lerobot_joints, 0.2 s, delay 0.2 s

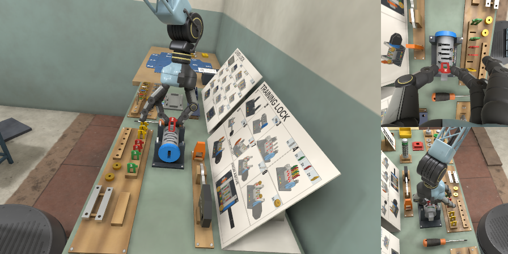R joints 11 47 31 92 -42 62 -130, 751 46 122, -9 -27 -96, -98 20 4, 24, tips 0 -25 175, 30 95 176, 0 22 177, -30 104 173. Torso joints 517. Camera 637 -550 487, 24 80 -54, 97 -21 12
{"j1.pos": 11.4, "j2.pos": 47.4, "j3.pos": 31.1, "j4.pos": 92.3, "j5.pos": -42.3, "j6.pos": 62.5, "j7.pos": -130.4, "grip.pos": 16, "thumb_x.pos": 0.0, "thumb_y.pos": -25.5, "thumb_z.pos": 175.4, "index_x.pos": 30.3, "index_y.pos": 95.0, "index_z.pos": 175.5, "middle_x.pos": 0.0, "middle_y.pos": 22.0, "middle_z.pos": 177.3, "ring_x.pos": -30.3, "ring_y.pos": 103.5, "ring_z.pos": 173.1, "t1.pos": 517.3}

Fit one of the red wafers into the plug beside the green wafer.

{"j1.pos": 14.1, "j2.pos": 46.8, "j3.pos": 32.6, "j4.pos": 93.7, "j5.pos": -41.1, "j6.pos": 59.7, "j7.pos": -132.0, "grip.pos": 6, "thumb_x.pos": 0.0, "thumb_y.pos": -15.5, "thumb_z.pos": 172.4, "index_x.pos": 30.3, "index_y.pos": 95.1, "index_z.pos": 175.4, "middle_x.pos": 0.0, "middle_y.pos": 7.5, "middle_z.pos": 172.0, "ring_x.pos": -30.3, "ring_y.pos": 108.4, "ring_z.pos": 169.8, "t1.pos": 517.4}
